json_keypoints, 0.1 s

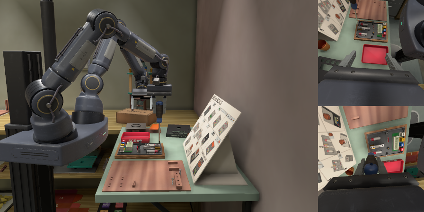R 428 112 195, 0 0 -100, -99 -11 0, 33. L 296 317 159, 15 -69 -71, -98 -20 0, 90. Base. Camera 616 -1023 443, -16 97 -19, 99 17 1
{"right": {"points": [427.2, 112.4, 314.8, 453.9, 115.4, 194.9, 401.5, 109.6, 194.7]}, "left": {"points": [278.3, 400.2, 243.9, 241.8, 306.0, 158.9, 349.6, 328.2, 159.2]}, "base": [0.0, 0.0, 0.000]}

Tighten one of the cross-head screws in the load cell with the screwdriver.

{"right": {"points": [428.2, 112.4, 314.9, 436.1, 118.5, 194.9, 419.8, 106.9, 194.9]}, "left": {"points": [278.3, 400.3, 243.7, 241.8, 306.1, 158.6, 349.7, 328.4, 159.0]}, "base": [-0.1, 0.0, 0.000]}
